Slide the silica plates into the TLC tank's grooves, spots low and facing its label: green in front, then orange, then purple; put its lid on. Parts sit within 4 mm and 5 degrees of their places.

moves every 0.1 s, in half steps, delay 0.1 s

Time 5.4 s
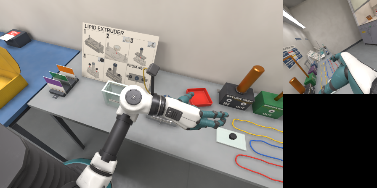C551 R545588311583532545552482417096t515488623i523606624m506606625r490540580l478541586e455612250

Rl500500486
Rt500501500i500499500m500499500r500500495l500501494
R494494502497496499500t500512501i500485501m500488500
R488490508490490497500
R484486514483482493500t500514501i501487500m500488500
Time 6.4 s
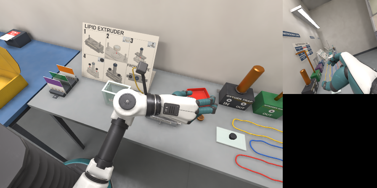C551 R540584318574537557568461438050t515514624i524577625m506581625r490540566l478539560e454613243

R472480529475470487500t500509500i500488500m500488500
R471482527475470487500t500509500i500495500m500488500
R471482527475472487500t500510500i500495500m500495500
R471484527475472487500t500504500m500495500
R470486529475470487500t500504500
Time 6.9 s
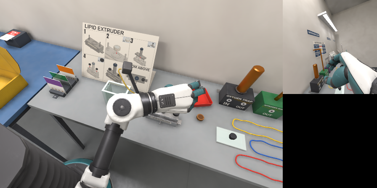C551 R532580325562544565575443467021t515529625i524564626m506565626r490540566l478539560e454613239

R469486527475470487500t501508498i499495499m500494498r500501499l500500499
R469486527476470485500t500502499i500499499m500498499
R470490525476470485500t500499500i500501500m500501500
R470492525476470485500t499497501
R469492525478472484500r500500501
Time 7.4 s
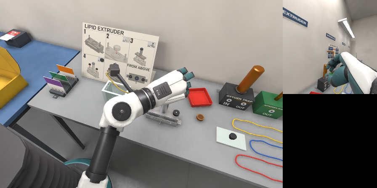C551 R525578332551552569571430500015t515532624i524562625m506562625r490541565l478539559e455612235

R469494525477470482500
R470496525479470482500
R470498523479470482500
R469500521479470482500
R469502521478470480500
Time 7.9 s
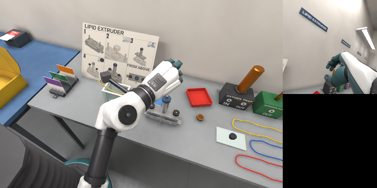C551 R517578337541558570555423531016t515531624i524563625m506562625r490541566l478539559e457611233

R469504521480470479500
R469504521482470479500
R468506519482470479500
R470508518482470479500
R470510517482470479500
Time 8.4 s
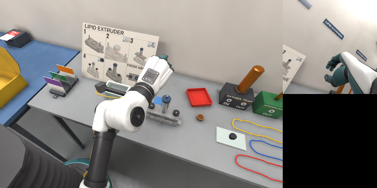C551 R510580342534562570529422555016t515531624i524563625m506563625r490541566l478539559e461608230

R470512517482470479500
R470512517482470479500
R471512514484470478500
R471514514484468478500
R470516512484468478500
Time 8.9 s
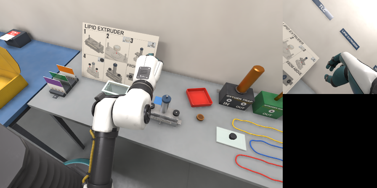C551 R502584346529567569498428570016t515531624i524563625m506563625r490541566l478539559e467604228

R472514510486468477500
R473516507487468479500
R473516507487468479500
R475518506487468479500
R474518505488468477500
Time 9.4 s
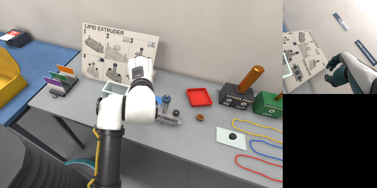C551 R496589348523570568466441573016t515531624i524563625m506563625r490541566l478539559e473600228

R477518499489468479500
R478518497489466479500
R479518494491466480500
R480518492491466480500
R482518489491466480500
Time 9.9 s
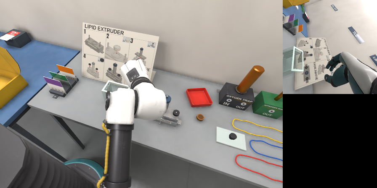C551 R490595347517572567436456563016t515531624i524563625m506563625r490541566l478539559e478595229

R485518488491464480500
R487518486493464479500
R487520481494464481500
R489520479494464481500
R492520477494464483500
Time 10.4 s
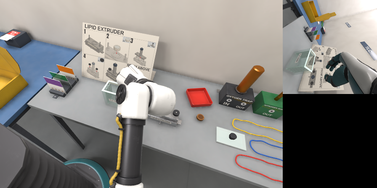C551 R487600343509574567413473542016t515531624i524563625m506563625r490541566l478539559e482592231

R494518475494464483500
R495518472494464483500
R494520470494462483500
R496518470497462484500
R498518469497462484500
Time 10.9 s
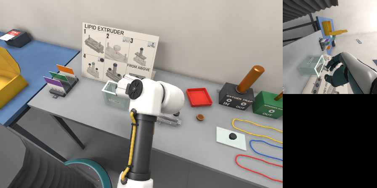C551 R486606336499576565401489512016t515531624i524563625m506563625r490541566l478539559e483591233

R499518466497462484500
R500516468497464484500
R500514468497466486500
R499512473496472489500
R499508479497478492500
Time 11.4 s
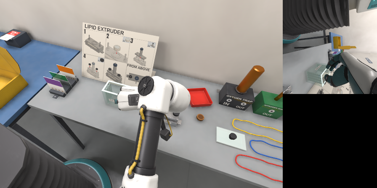C551 R486611327489577562402502481016t515531624i524563625m506563625r490541566l478539559e484591236

R498504488498486494500
hold
hold
R498496501500500500500
hold
B500500501
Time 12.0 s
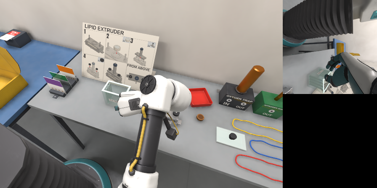C551 R486612325486578561404504472016t515531624i524563625m506563625r490541566l478539559e484591237

B500500506
B500500514
B500500525
B500500535
B500500544
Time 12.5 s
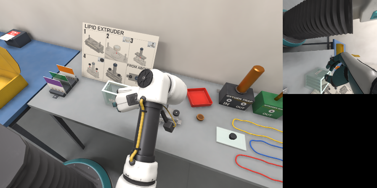C551 R481612332482578560406504466016t515531624i524563625m506563625r490541566l478539559e485591244

B500500553
B500500560
B500500567
B500500572
B500500576
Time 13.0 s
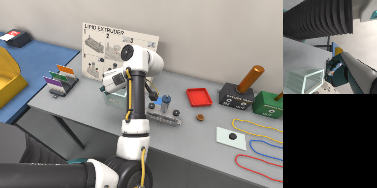C551 R463612353469578554416504446016t515531624i524563625m506563625r490541566l478539559e487591268

B500500580
B500500582
B500500583
B500500582
B500500579
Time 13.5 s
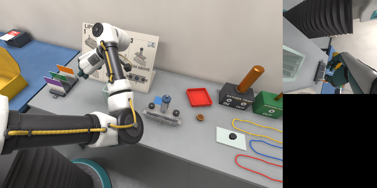C551 R432612374454578542436504423016t515531624i524563625m506563625r490541566l478539559e480591300

B500500576
B500500572
B500500566
B500500560
B500500553
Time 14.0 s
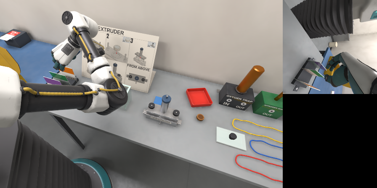C551 R402612383445578529458504409016t515531624i524563625m506563625r490541566l478539559e467591324

B500500544
B500500534
B500500525
B500500515
hold
